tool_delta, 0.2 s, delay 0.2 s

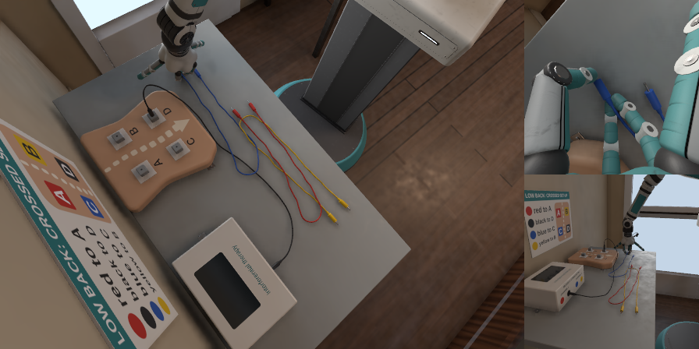R -180 786 572, -16 97 20, 60 26 -75, 23, tips 0 -43 147, 112 -37 130, 4 4 147, -6 6 147, -112 -36 130. Base. Camera 804, 11 95 28, 99 -11 0

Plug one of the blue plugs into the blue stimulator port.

R500500498531500500498t500500500i500500500m499500499r502500500l499500499
